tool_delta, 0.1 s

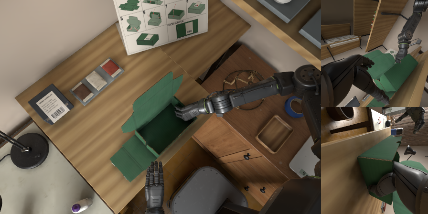R 142 922 284, -43 75 50, -71 6 -70, 4, tips 13 29 104, 17 46 105, 4 45 106, -10 44 101, -22 44 91. L 43 845 17, 0 59 81, -1 81 -59, 81, tips 13 11 103, 18 -89 104, 3 -90 106, -10 -90 102, -23 -85 87. Base. Camera 943, 6 95 30, 100 -6 0

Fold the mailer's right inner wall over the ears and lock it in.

R502498504500499500496t503527487i499485493m500491496r500499500l499499500 L500502501500500500500t500497501i500507502m500503500r500503500l500503502 B500500500
